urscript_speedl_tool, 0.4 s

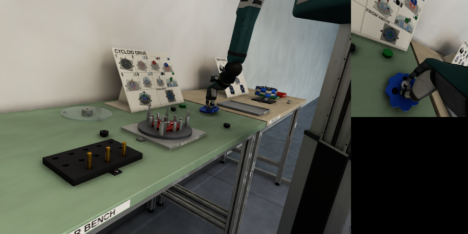R 203 259 1201, -9 100 1, -27 -3 96, 13, tips 15 26 124, 15 64 126, 7 44 67. Base. Camera 297, 3 27 96, 99 -12 0

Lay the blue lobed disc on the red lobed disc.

speedl(in_tool([0.027, -0.015, -0.026, -0.04, -0.61, -0.93]), a=5)
rq_move(255)
set_thumb([0.001, 0.011, -0.002])
set_index([0.003, -0.009, -0.002])
set_middle([0.000, 0.003, -0.007])
set_base([0.000, 0.000, 0.000])
